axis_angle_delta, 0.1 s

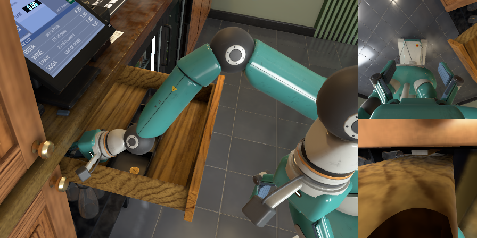R 640 -570 17, 67 -59 -45, 34 -30 89, 0. L 432 -73 245, 0 0 -100, 0 -100 0, 96. Camera 715 33 650, -44 -61 -66, -85 52 9

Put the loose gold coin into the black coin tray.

right position: 0.0 0.1 -0.3; rotation: 0.26 0.96 0.02 0.8; gripper: 0.0
left position: 0.1 0.0 0.0
